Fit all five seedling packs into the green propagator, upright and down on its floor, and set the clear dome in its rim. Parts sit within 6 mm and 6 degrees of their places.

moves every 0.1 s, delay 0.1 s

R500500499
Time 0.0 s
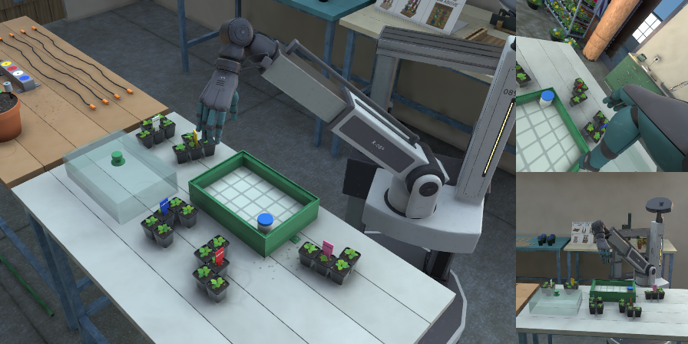C540 R484682517500600500462500407093t515490622i521603619m504605623r487605619l472601598e510649544

R500499499
R500496499e500496500
R500492498e500492500
R500488498e500488500
R500485499e500485500
R500481499e500481500
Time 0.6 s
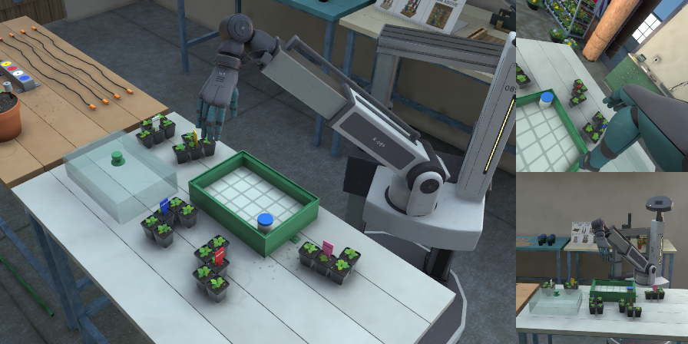C540 R484679517500600500462500407093t515490622i521603619m504605623r487605619l472601598e510645544

R500478499e500478500
R500475499e500475500
R501472499e500472500
R501472498e500473500
R500475498e500475500
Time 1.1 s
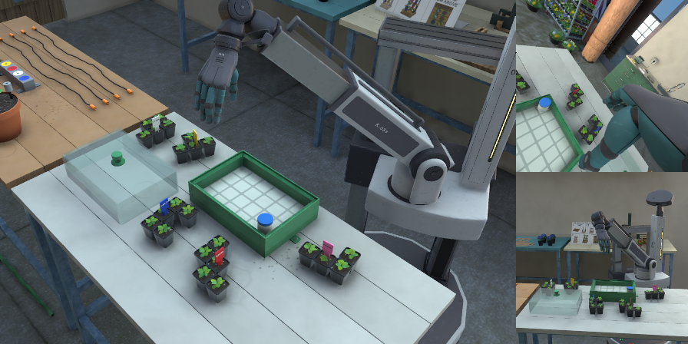C540 R484665517500600500462500407093t515490622i521603619m504605623r487605619l472601598e510632544

R499478499e499478500
R500479499e500479500
R500479499e500479500
R500477498e500477500
R500476499e500476500
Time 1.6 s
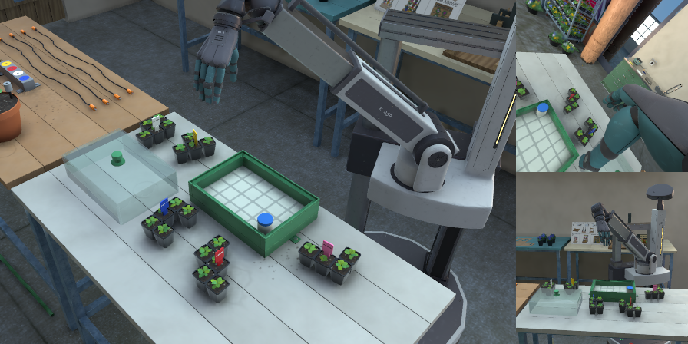C540 R484654517500600500462500407093t515490622i521603619m504605623r487605619l472601598e510619544

R500479499e500479500
R500479499e500479500
R500478498e500478500
R500477498e500477500
R500478499e500478500
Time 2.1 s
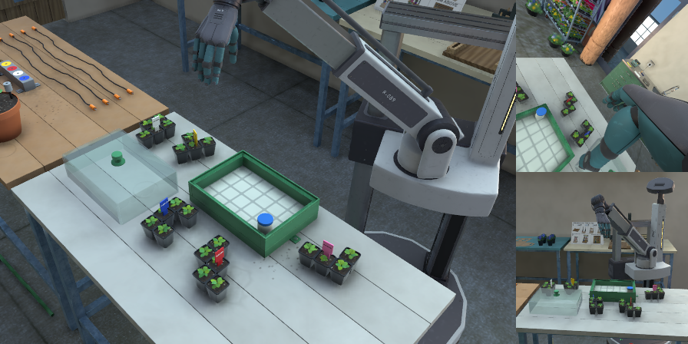C540 R484640517500600500462500407093t515490622i521603619m504605623r487605619l472601598e510607544

R500478499e500478500
R500478498e500478500
R500478498e500478500
R500477499e500477500
R500477499e500477501
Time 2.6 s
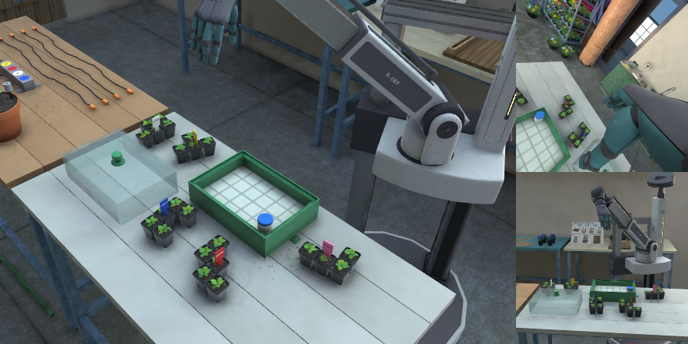C540 R484628517500600500462500407093t515490622i521603619m504605623r487605619l472601598e510594544

R500477499e500477500
R500478498e500478500
R500478498e500478500
R500478498e500478500
R500478499e500478500
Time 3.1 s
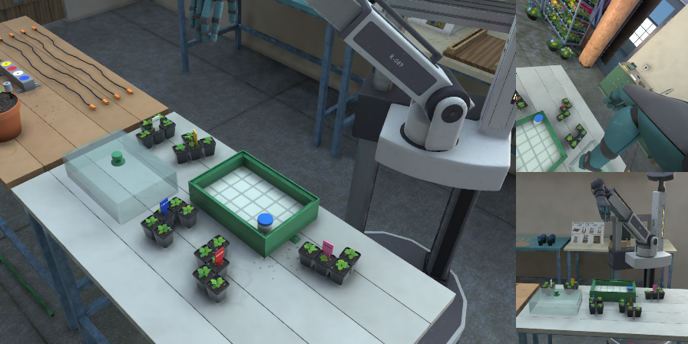C540 R484615517500600500462500407093t515490622i521603619m504605623r487605619l472601598e510582544

R500480499e500480500
R500482499e500482501
R500485498e501484501
R501489498e501489500
R501493498
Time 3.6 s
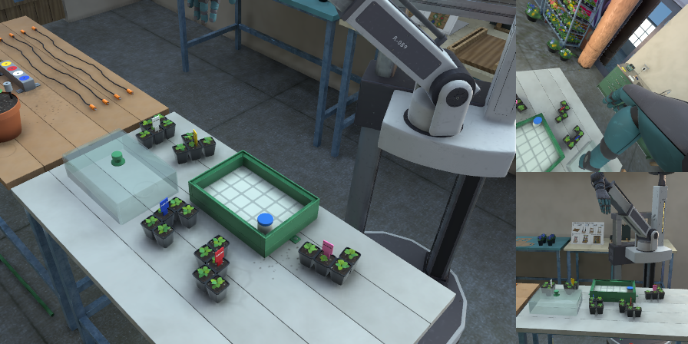C540 R484605517500600500462500407093t515490622i521603619m504605623r487605619l472601598e510571544

hold
hold
hold
R500505495t500501500i500499500m500499500r500499500l500499500
R500514490t500505500i500496501m500495500r500495500l500497502
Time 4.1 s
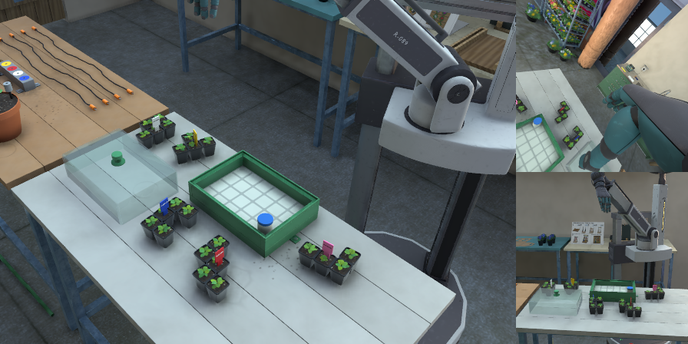C540 R484603517500600500462500407093t515490622i521603619m504605623r487605619l472601598e510570544

R500527483t500508500i500493502m500492500r500492500l500495503
R499539476t500510500i500491503m500490500r500490500l500493504
R500550470t500511500m500489500r500490500l501493503
R500556466t500511500i500494501m500489500r500490500l501493503
R500558465t500511500i500493501m500489500r500489500l500492503
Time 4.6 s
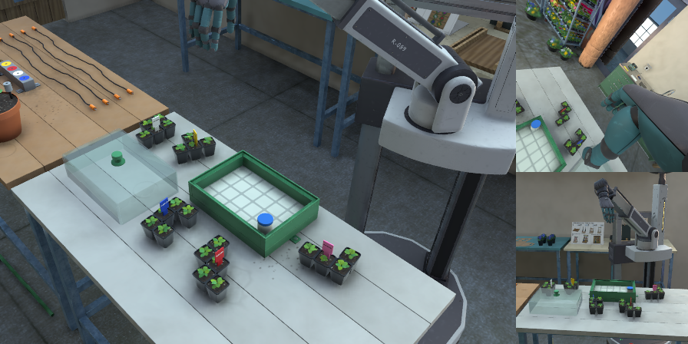C540 R484621507500600500462500407078t515501622i521594622m504594623r488594620l472594602e511585536

R500558466t500509500i500491501m500489500r500489500l500493503
R500558466t500507500i500490501m500489500r500489500l500492502
R500558465t500505500i500490500m500489500r500489500l500491502
R500559465t500505500i500489500m500489500r500489500l500490502
R500559465t500505500i500490500m500495500r500495500
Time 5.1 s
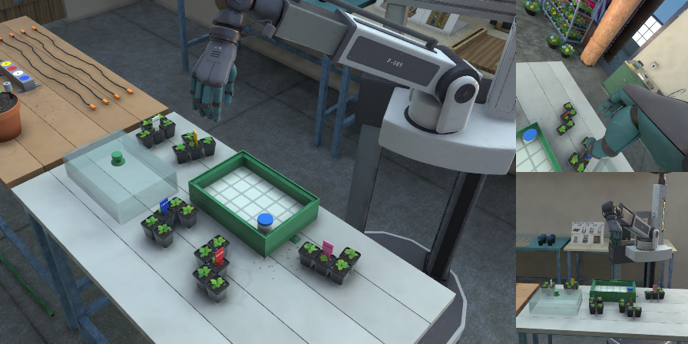C540 R484653488500600500462500407049t515515622i521581623m504576623r488577620l472582606e513614521

R500558465500496501500t500507500i500495500m500496500r500496500l501493501
R500558465500491501500t500507500i500495500
R499559465500482500500t500499499
R499558466500474500500t501514496i500488498m500495498l500499500
R499559469499468500500t500503500i500499500m500500499l500501500
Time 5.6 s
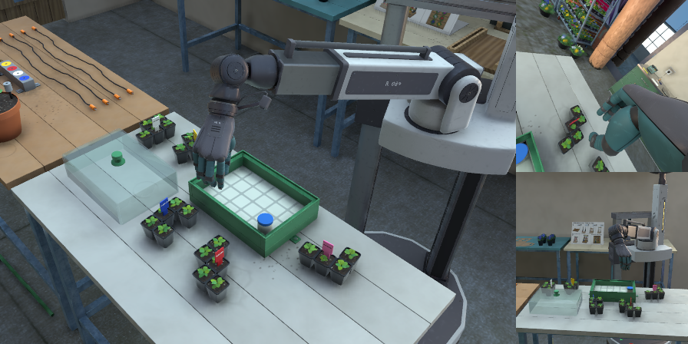C540 R484686469500600501477501403032t515523622i521570623m504569623r488570620l473572608e509641505

R499558474499464500500t500507499i500497500m500498500l499500500
R499552481499462500500t499497502i500505501m500502501l500501500
R499544488500462500500
R499531494500465500500l500499500
R499519498500471499500t500499500m500501500l500499500
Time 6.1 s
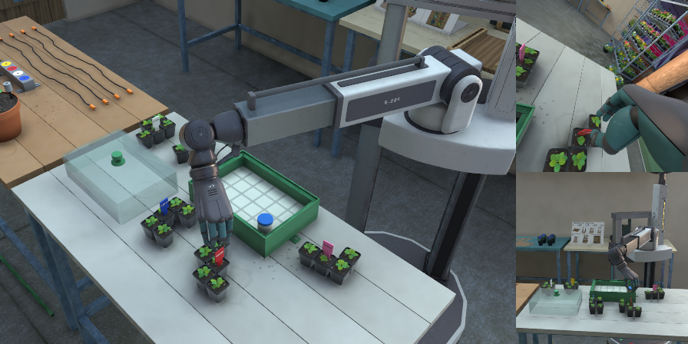C540 R483716457500600500542500409026t515527622i521568623m504568623r488569620l472572608e491666491

R500508499500480499500
R500502499500488500500
R500499499500494500500
R500499499
hold
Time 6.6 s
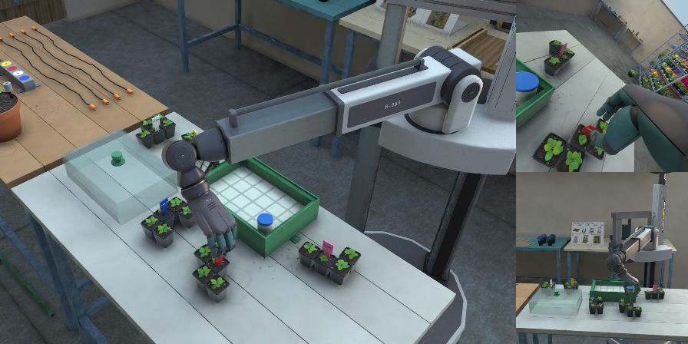C540 R483721457500600500570500429028t515526622i521569623m504569623r488569620l472571608e484671484

R500500500
Rt500502500i500496500m500499500r500497500
R499503499t500505500i500493499m500495500r500494500l500497500
R498507498t500505500i500493499r500494500
R498513498t500505500i500494499m500495500r500494500l500497500
R498517498t500504500i500497500m500495500r500494500l500497500
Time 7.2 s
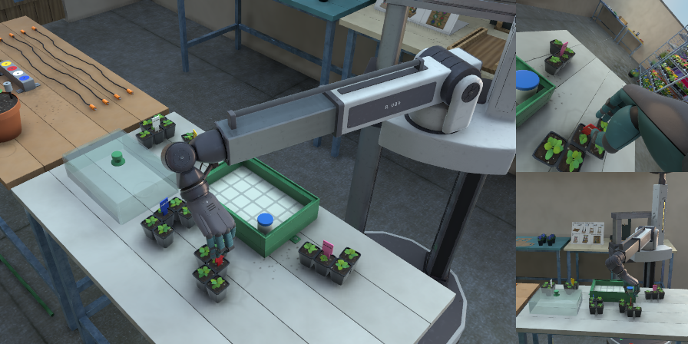C540 R483722457500600500571500429019t515530622i521563623m504565623r488564620l472569608e483672484

R499515499t500504500m500495500r500494500l500496500
R500509499t500504500i500499500m500495500r500494500l500495500
R500504499t500504500i500497499m500495500r500494500l500493500
Rt500504500i500495499m500495500r500495500l500493500
Rt500504500i500497499m500495500l500493499
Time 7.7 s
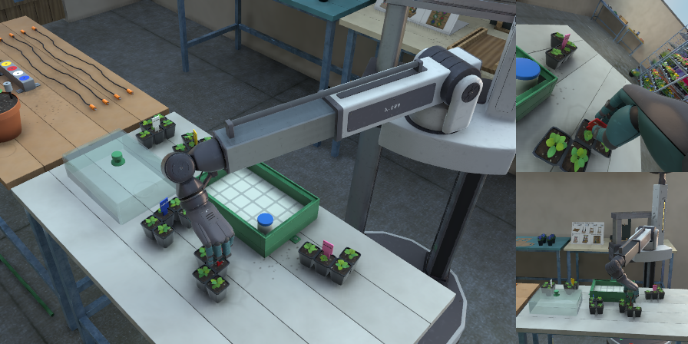C540 R482728456500600500571500429008t515536622i521559622m504558623r488555620l472563608e482677484

Rt500504500i500502500m500495500l501494499
Rt500505500i499500500m500500499
Rt500500499i500496499
Rt500499499i500496499m500500499
Ri501496499m500499500
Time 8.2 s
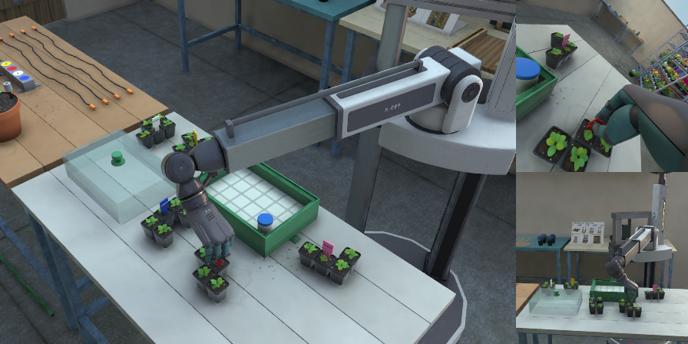C540 R482728456500600500571500429001t515539623i521556621m504556623r488552620l473554607e482677484

Rt501509498i500499500m500498500r500498500l500498500
Rt501516495i499496499m500497499
R500499500t502520492i499493498m500496498
R501495500500500501500i499491497m501494497
R501488500499500503500i500490497m501493497
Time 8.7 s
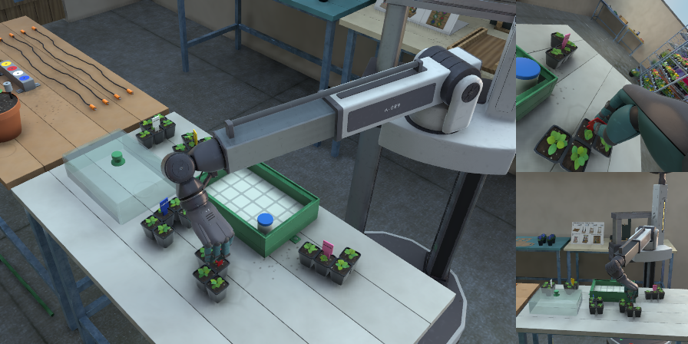C540 R482728456500600500571500429000t515541622i521555621m504555623r488550620l473553607e482677484

R501477500497501504500
R501467503497503505500
R502458513498509505500
R503453524498517504500
R504457537499526502500
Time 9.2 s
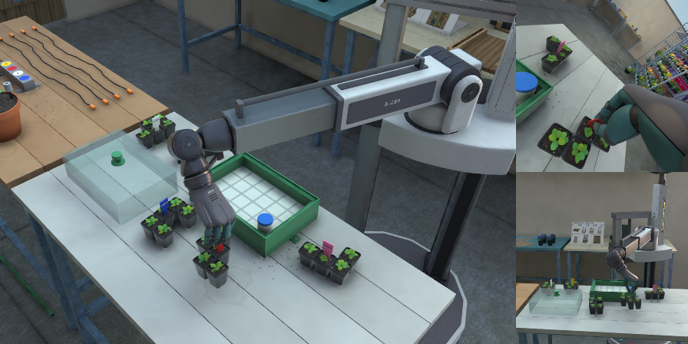C540 R482714459492600496566502425000t515541622i522553621m504555623r488550620l473552607e488664489

R505465545500532501500
R504476550501536500500
R504487552501537500500
R503495552501538500500
R502499551502538499500
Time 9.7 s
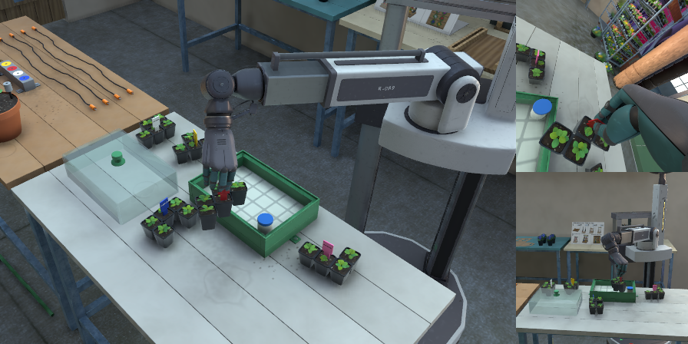C540 R485698485490599501510503401000t515541622i522553621m504555623r488550620l473552607e507650517

R500505552503538497500
R499511551503538495500
R498517546503534494500
R498519539504529494500
R498514527504520494500
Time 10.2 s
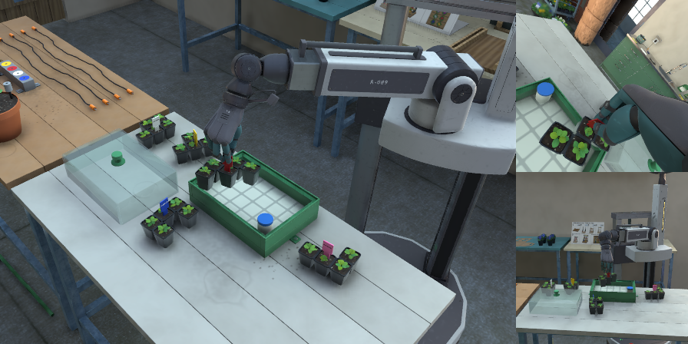C540 R485702513501600508443507418000t515541622i522553621m504555623r488550620l473552607e522653537

R498507516503512495500
R498502506
R499500501501501499500
R500500499501500500500
hold
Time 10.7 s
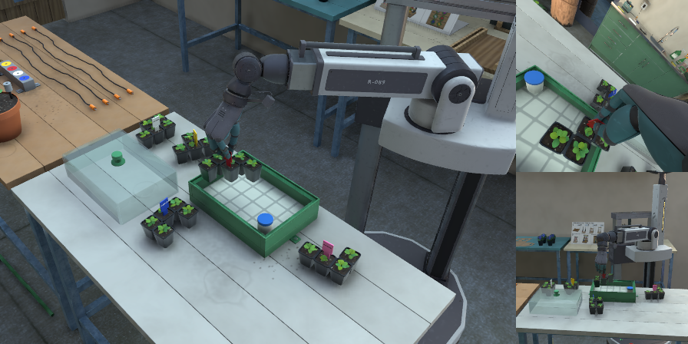C540 R485706522510599510428514432000t515541622i522553621m504555623r488550620l473552607e522655541

hold
R500500499501500500500
R500501499502501501500
R499505500503501502500
R500509500503501502500
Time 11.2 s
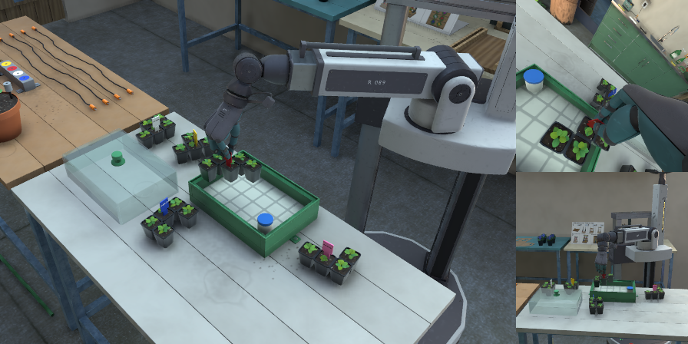C540 R485706522510599511428515433000t515541622i522553621m504555623r488550620l473552607e522655540

R500515500502501502500
R500519500502501501500
R500520499
R500519498
R500515499
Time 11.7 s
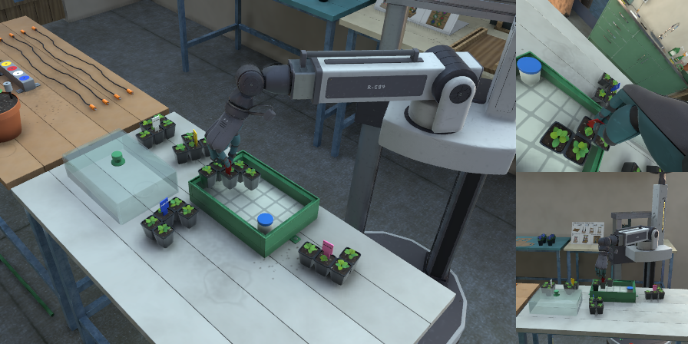C540 R485715523507599515426516435000t515541622i522553621m504555623r488550620l473552607e524662539

R500511499
R500507499
R500505498
R500503499
R500502499
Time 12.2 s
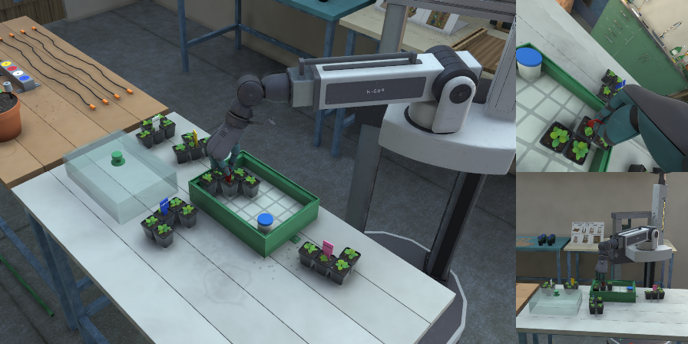C540 R485721523507599515426516435000t515541622i522553621m504555623r488550620l473552607e524667539

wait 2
Rt502514494i499495498m500495497
Rt501505498i500498499m500498499
Rt500499500i500501500m500501500
Rr500501500l500501500
Ri500501500m500501500r500502500l500502500
R500499499t500500499i500501500m500502500
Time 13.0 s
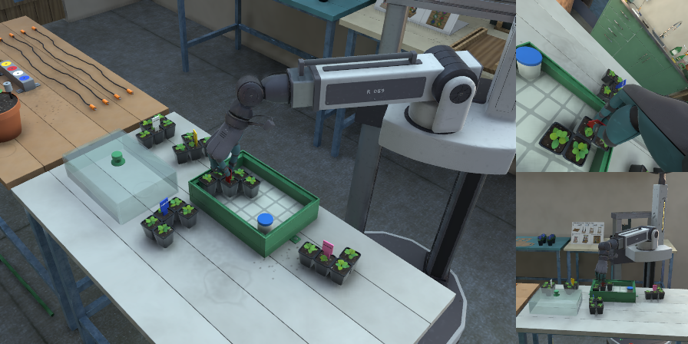C540 R484721523507599515426516435001t515539622i522554621m504555623r488550620l473552607e524667539

R500494499t500498500i500503501m500503500r500504500l500504501
R500489499t500494500i500508502m500506500r500510501l499508501
R501484498500499500500t500490500i500510502m500509500r500513500l498513501
R503482497499496500500t500489500i499511501m500511500r500516501l500509500
R509487493499488501500t500493500r500510499l500509500
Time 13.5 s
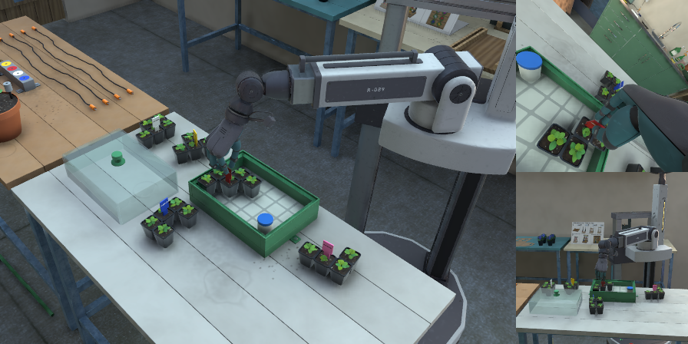C540 R485718523507599515426516435010t515535622i522560622m504560623r488558620l472559608e524664539

R515495489498479501500m500503500r500504499l501506500
R523499484497469500500
R529500481496461500500
R532500478495456499500
R532500477495454498500l500501500
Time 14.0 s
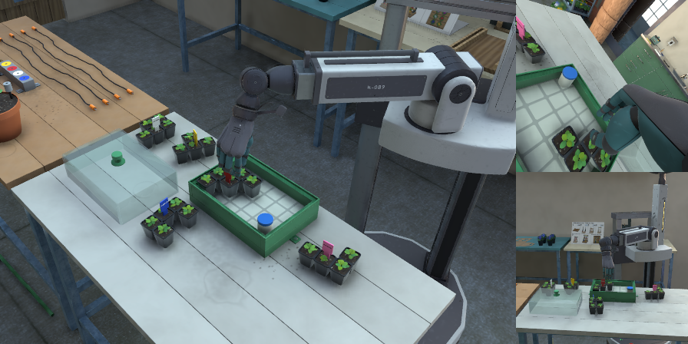C540 R495714516499599512464511407027t515526622i521569624m504569623r488569619l472571608e526662539

R532500477495454497500
R532500478495455496500
R529500480496458496500
R524501483497465496500
R517501487499475496500
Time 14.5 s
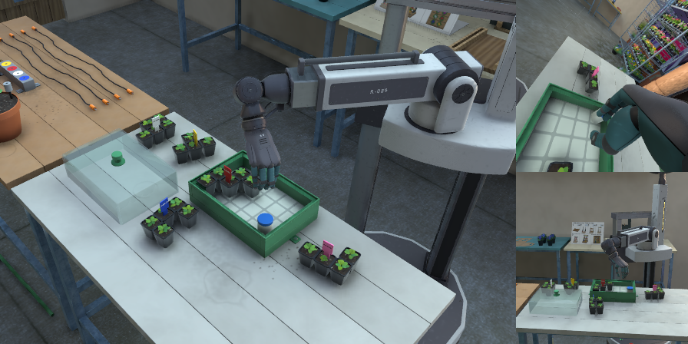C540 R512714504496600502546503411028t515526622i521569624m504569623r488569619l472572608e522663531

R510501492500484497500
R505501496
R501501498500498499500
hold
hold
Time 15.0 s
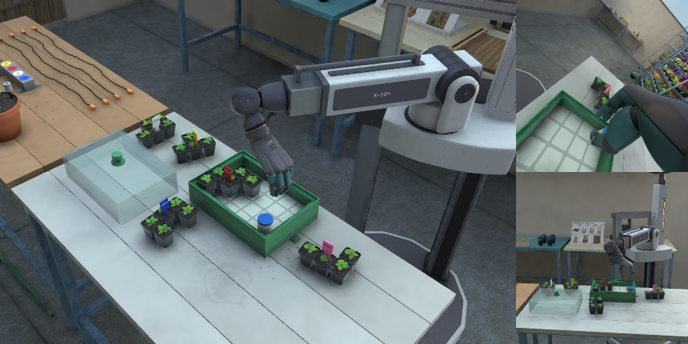C540 R517714501500600500568500427028t515526622i521569624m504569623r488569619l472572608e520664524

hold
hold
R500500498
R500500497
hold
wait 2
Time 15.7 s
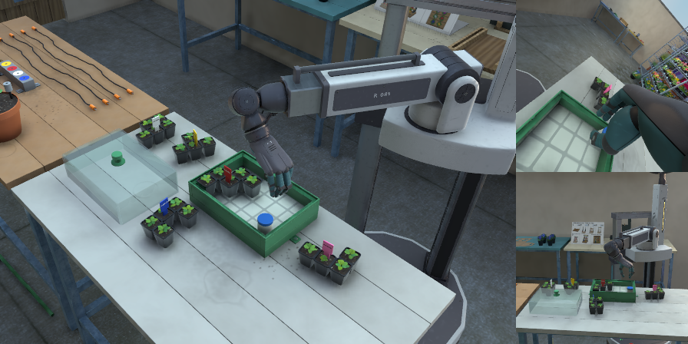C540 R517714500500600500568500427028t515526622i521569624m504569623r488569619l472572608e520665524

B500499500
B498495500
B496490500
B494485500
B491480500
B489475500
